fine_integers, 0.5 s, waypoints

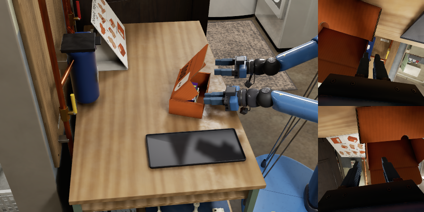R 463 -85 910, 99 7 -15, -9 99 -10, 55. L 472 130 900, 97 -2 -25, -1 99 -11, 16. Base. Camera 379 1279 1822, 19 -74 -65, -97 -26 1
46303,-8504,91025,-1476,17101,-227,5462,47180,12995,90029,-847,18209,-900,1593,0,0,0

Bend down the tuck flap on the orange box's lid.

43814,-6256,95269,-5856,18225,-1664,5462,48642,17647,91380,-763,22012,-3274,1593,4,-2,-1
